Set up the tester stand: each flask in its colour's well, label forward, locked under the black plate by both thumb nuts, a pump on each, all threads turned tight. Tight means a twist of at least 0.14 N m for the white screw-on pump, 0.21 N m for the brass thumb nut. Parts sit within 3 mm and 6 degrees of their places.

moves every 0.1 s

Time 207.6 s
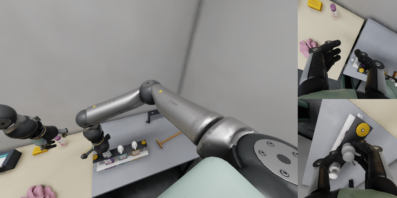C541 R438666321500600499421500561033t500477645i523517645m500527648r477517645e504567337 L382636325483593532579494561035t500528644i523475647m500475646r477475646e372534239

Ri500502500m500501500r500502500
Rt500496499i500505500m500504499r500505500
Rt500490499i500510500m500507499r500510500
R502496499i500510501m500505500r500510501
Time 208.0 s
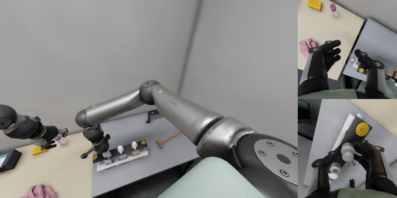C541 R438666321500600499421501561037t500475645i523520645m500529647r477520645e504567337 L382636325483593532579494561035t500528644i523475647m500475646r477475646e372534239

R502482500t500494500i500508501m500502500e500485502
R501471500500495500500t500498500m500499500r500504501e498471502
R501474500500478500500m500497499e496475501
R502484499500460500500
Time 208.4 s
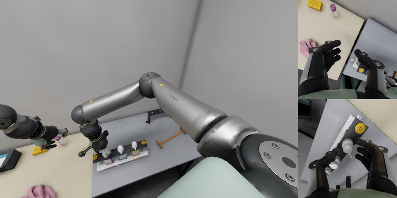C541 R438656321500600499413500549046t500468645i523529646m500532647r477529647e504558338 L382635325483593532579494561035t500528644i523475647m500475646r477475646e372534239

R501492500500449500500m500498500r500501500
R500496500500445501500
R501500500500444501500e495485497
R502500499500444500500
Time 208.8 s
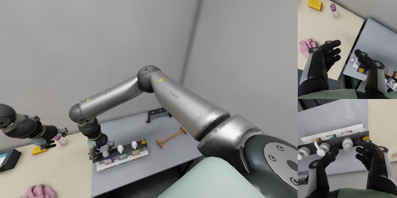C541 R438655321500600500404500472044t500468645i523529646m500530647r477530647e502551337 L382635325483593532579494561035t500528644i523475647m500475646r477475646e372534239

R501499500500443500500
R501499500500444500500e494484495
R501499500499443501500
R501499499499443501500e492483492
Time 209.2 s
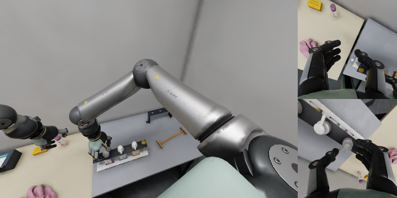C541 R438655321500600500458500409044t500468645i523529646m500530647r477530647e500545335 L382636325483593532579494561035t500528644i523475647m500475646r477475646e372534239

R501499499500444500500
R501499500500444500500
R501499500500445501500
R501501500500448501500
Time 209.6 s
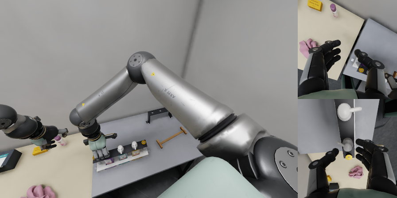C541 R438655321501600500530500405044t500468645i523529646m500530647r477530647e497538332 L382636325483593532579494561035t500528644i523475647m500475646r477475646e372534239

R502511499500459500500e496508499
R502520499500473500500t500501500i500498500m500498500r500498500e498525504
R502524500500487501500t500505500i500495500m500494500r500494500
R502521500500496501500t500508500i500491500m500491500r500491500
